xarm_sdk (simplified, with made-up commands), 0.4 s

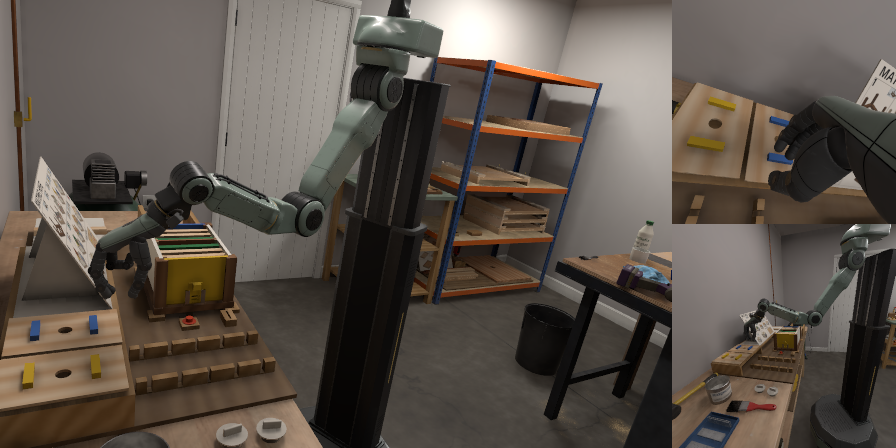R 743 -128 200, 6 7 -100, 67 -75 -1, 27, tips 19 33 148, 30 80 150, 8 79 150, -13 48 80. Base. Camera 1266 690 679, -81 -51 -29, -57 81 15
arm.set_servo_cartesian([743.2, -128.5, 199.9, -179.2, -5.1, 41.7])
arm.set_gripper_position(201)
arm.move_thumb(19.2, 33.3, 148.4)
arm.move_index(30.4, 79.8, 149.7)
arm.move_middle(7.9, 79.4, 149.8)
arm.move_ring(-13.4, 48.2, 79.9)
base.move(0.0, 0.0, 0.0)

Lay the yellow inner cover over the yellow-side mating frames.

arm.set_servo_cartesian([815.7, -72.9, 170.4, -179.9, -1.7, 57.9])
arm.set_gripper_position(208)
arm.move_thumb(18.9, 33.0, 148.4)
arm.move_index(30.4, 79.9, 149.7)
arm.move_middle(7.9, 79.4, 150.3)
arm.move_ring(-13.4, 48.2, 80.0)
base.move(-0.2, 0.0, 0.0)
